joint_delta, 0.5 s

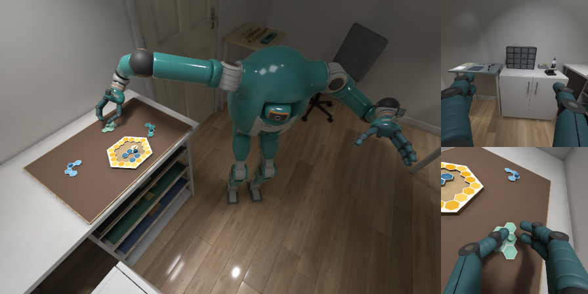R joints 124 103 116 85 -71 -90 -66, 51 -787 917, 67 -41 -62, -28 -91 30, 17, tips 0 -18 145, 12 17 146, -12 16 146. L joints 21 56 22 143 -118 46 -75, 470 217 1111, 82 -57 -7, -57 -82 -3, 126, tips 0 75 145, 12 -74 147, -12 -74 147. Torso joints 425. Base. Camera 828 -376 1596, -64 11 -76, 11 99 5

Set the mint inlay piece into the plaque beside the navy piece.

R510511518496492524485501t500500500i500500500m500500500 B500500500
